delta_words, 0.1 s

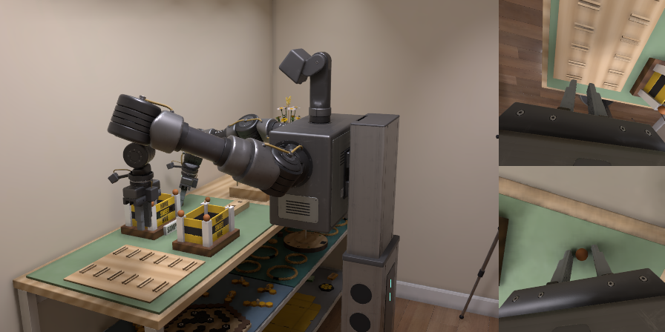R -300 699 2111, -31 95 -1, -5 0 100, 36. L -308 536 1416, 0 100 0, 46 0 89, 21. Base. Camera 727, 0 25 97, 100 2 0

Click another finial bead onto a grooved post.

R right 0 close 36 L right 0 B500500500
